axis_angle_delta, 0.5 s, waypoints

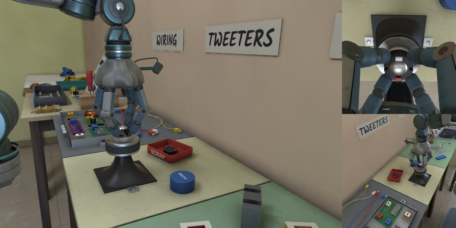R 480 80 132, 1 0 -100, -61 -79 0, 38, tips 0 -30 157, 29 0 157, 0 28 157, -29 0 157. Base. Camera 381 -520 318, 34 91 -25, 94 -35 1

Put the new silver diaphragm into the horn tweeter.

position: 0.0 0.0 -1.0; gripper: 2.3; thumb: 0.0 0.9 -0.4; index: -1.5 0.0 -0.6; middle: -0.2 -1.6 -0.7; ring: 1.3 0.0 -0.5
base: 0.0 0.0 0.0
